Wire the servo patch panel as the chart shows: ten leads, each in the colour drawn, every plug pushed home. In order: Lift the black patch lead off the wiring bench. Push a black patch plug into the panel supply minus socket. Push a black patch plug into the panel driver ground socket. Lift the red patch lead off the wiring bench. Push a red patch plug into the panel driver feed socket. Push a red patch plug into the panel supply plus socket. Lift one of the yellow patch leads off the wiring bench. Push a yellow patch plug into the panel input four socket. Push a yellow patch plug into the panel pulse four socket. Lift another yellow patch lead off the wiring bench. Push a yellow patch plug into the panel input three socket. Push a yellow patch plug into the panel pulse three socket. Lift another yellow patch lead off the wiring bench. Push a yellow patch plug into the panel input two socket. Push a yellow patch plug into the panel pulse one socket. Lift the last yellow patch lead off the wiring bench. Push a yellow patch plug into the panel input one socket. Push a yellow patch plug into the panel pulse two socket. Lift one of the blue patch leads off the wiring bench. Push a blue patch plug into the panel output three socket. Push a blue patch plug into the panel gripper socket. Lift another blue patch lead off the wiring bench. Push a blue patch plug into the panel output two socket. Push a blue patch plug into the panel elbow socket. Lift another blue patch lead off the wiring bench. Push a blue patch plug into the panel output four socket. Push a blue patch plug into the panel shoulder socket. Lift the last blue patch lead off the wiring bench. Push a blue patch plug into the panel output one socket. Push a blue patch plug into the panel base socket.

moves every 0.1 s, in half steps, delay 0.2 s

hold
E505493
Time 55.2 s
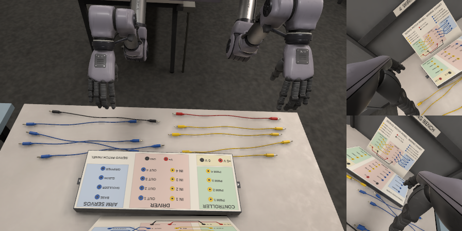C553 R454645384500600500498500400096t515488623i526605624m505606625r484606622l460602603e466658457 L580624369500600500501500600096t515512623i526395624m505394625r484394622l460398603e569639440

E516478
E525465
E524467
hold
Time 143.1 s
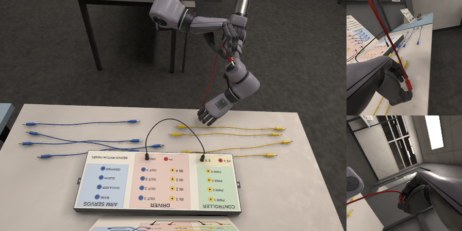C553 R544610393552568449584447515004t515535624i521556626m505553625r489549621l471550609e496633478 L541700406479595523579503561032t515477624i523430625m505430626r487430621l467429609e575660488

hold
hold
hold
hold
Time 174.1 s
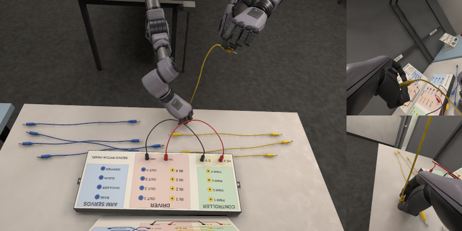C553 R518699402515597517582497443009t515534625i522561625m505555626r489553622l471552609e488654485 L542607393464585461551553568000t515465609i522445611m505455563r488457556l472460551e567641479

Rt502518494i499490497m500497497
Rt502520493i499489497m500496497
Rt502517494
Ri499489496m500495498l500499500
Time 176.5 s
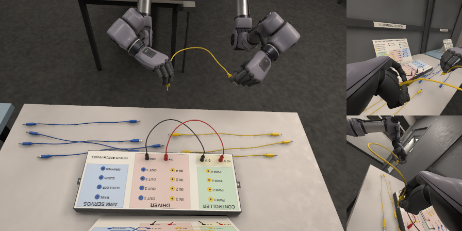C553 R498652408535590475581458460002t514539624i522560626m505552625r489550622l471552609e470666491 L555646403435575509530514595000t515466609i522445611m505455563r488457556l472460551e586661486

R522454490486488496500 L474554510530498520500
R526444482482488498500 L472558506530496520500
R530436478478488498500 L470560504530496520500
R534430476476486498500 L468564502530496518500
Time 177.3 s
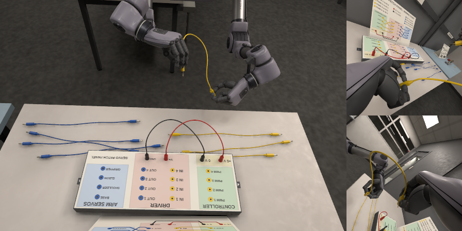C553 R510626401544580459584448489000t514540623i522560626m505550624r489550622l471552609e473652483 L542671407416542534526476594000t515466609i522445611m505455563r488457556l472460551e584670492

R562426476478486498500 L452566506528496514500
R564434480480488498500i498482493r500499500l500499500 L450558508524496514500
R560448484484490500500 L454548508520496510500
R544466490490494500500 L466534508514496506500
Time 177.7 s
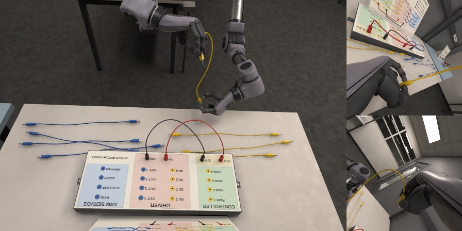C553 R523609395550572451584446507000t514540623i522560626m505548623r489550622l471552609e480637478 L531685409411523539527459587000t515466609i522445611m505455563r488457556l472460551e579672494

R524482494494498500500 L482516504508498504500t502491496i499510493
R510494498496498500500t505520492m500498499 L494508502t501498499i500502499
Rt505514496i499485495m500499500 Lt500501500i500499500
L500500500
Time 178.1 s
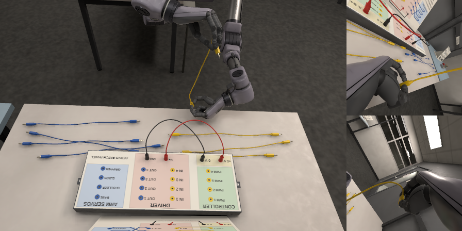C553 R532602393552569449584448514000t514540623i522560626m505548623r489550622l471551609e485627477 L524691410409515539528452583000t515466609i522445610m505455563r488457556l472460551e576673495

Lt500501500i500499500
Rt504514495i499487495m500500499 Lt500502500i500499500
Rt503509497i499489496m500502500 Lt500505500i500495500
Lt500507500i501491499m500501505r500502504l500501503
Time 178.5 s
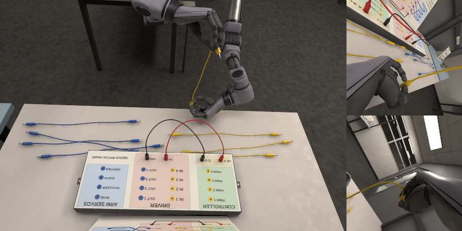C553 R532602393552568449584447515000t515538625i522559626m505548624r489550622l471551609e485627477 L524691410409515539528452583002t515467609i522444611m505455563r488457556l472460551e575673495

Rt503510497m500501501 Lt500504500i500493499m500500506r500501505l501502505
Rt504512496 Lt500500499m500500506r500501505l501502506
Rt504514495i499488496m500499500 L502500498t500498500m500500506r500501505
Rt504517494i499487495m500498499 L506498496i500501500m500501505r500501504l500500503
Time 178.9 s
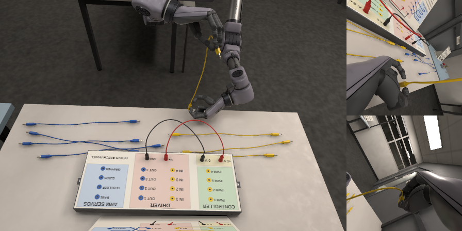C553 R532603393552568449584447515002t515537625i521559626m505549623r489550622l471551609e485627477 L524691410409515539528452583012t515473609i522436610m505456568r488458560l473462555e575673495

L516496494r500501504
R500500500t503511497i499489496m500501501 L528496490m500500502
R500502500t503509497 L536494486
R500506500t503510497 L540492482
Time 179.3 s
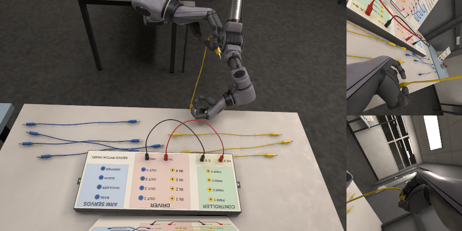C553 R532603393552568449584447515000t515538624i521559626m505548623r489550622l471551609e485627477 L526690409409515539528452583009t515471609i522436610m505457573r489459565l473462559e577672494

R500510500t503511496m500501500 L540492482
R500514500t503514495i499488495m500500499 L534494486
R500520500t504517494i499487495m500499499 L528496490
R500526500t503511496i499490496m500501500 L520498492
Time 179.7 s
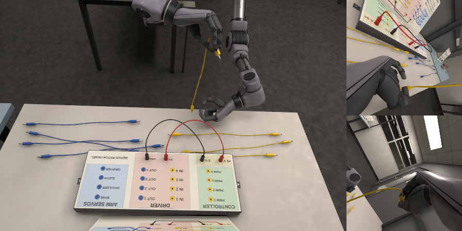C553 R532604393552568449584447515001t515537625i521559626m505549624r489550622l471551609e485628477 L535689405409515539528452583009t515471609i522437610m505456574r489460566l473462559e582668490

R500528500t503510497 L516498494
R500524500 L512496494
R500520500t503511496 L508498496
R500514500t504514495i499488496m500500501 L504500498
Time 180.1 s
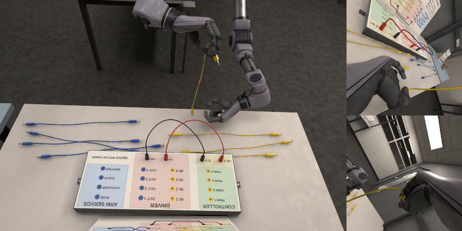C553 R532610393552568449584447515001t515537624i521559625m505549623r489550622l471551609e485632478 L539688404409515539528452583009t515471609i522437610m505456574r489460566l473462559e585665488

R500508500t504517494i499487495m500499500
hold
Ri499486495
Rt503510497i499489496m500501500
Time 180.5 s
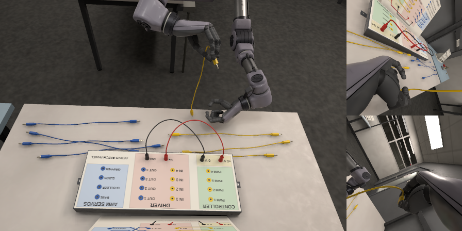C553 R532612393552568449584447515001t515538624i521559625m505548623r489550622l471551609e485635478 L540688403409515539528452583009t515471609i522437610m505456574r489460566l473462559e586664487

hold
hold
Lt500502503i500496505m500500503r500501501
Lt500512511i501484513m500499518r500502512l500501504
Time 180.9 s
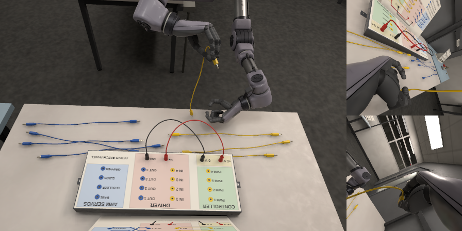C553 R532612393552568449584447515001t515538624i521559625m505549623r489550622l471551609e485635478 L540688403409515539528452583009t515471609i522437610m505456574r489460566l473462559e586664487

Lt500524515i502469515m500480540r500490538l501500524
Lt500531511i503465508m500447545r498462552l496479546
Lt500528504i502478502m500447530r495436540l490448542
Lm500464509r495445517l487437517
